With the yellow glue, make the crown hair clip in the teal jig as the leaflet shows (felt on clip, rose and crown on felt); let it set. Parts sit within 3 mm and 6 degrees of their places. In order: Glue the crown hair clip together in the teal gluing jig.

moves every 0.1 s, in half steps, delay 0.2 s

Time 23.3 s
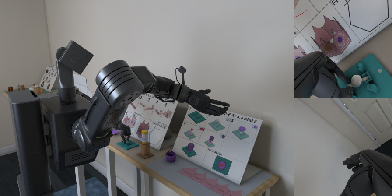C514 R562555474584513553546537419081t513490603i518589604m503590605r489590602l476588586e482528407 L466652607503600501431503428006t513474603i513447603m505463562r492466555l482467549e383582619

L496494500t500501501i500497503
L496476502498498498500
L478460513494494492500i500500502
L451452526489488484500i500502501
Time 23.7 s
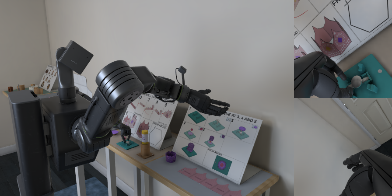C514 R562555474584513553546537419081t513490603i518589604m503590605r489590602l476588586e482528407 L466652607503600501431502428008t513474604i513444604m505464562r492466556l482467550e382582619

L419462539485482476500i499500500
L399480545481480471500t500494499i500505498m500500499r500500499l501500499
L392496556479478469500t500500501i500502500m499500500r501500500l501500500e343540399
L396500567479478471500t500499500i500504500m500500499r500500499
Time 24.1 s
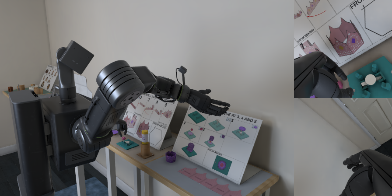C514 R562555474583513554546537419081t513490603i518589604m503590605r489590602l476588586e482528407 L457644612513599494437504422008t513475604i513445605m505464562r492466556l482467550e360585610

L411498583481478471500t501496499i501507499m500500498r500500498l500500499
L429492596481478471500t500501500i500499500m500500501r499500500l500501500
L446494608481476471500m500500501r500500501l500500501
L464498611481476471500l500500501e492498492
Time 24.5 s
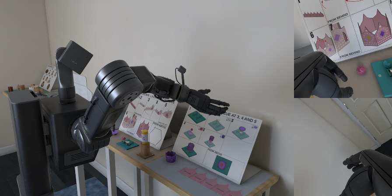C514 R562555474584513553546537419081t513490603i518589604m503590605r489590602l476588586e482528407 L440643625533593484448503414002t513472604i514451605m505463561r492466554l482467549e340589595

L481510599485480472500
L498522570487484478500
L507526540492488486500t500501500
hold
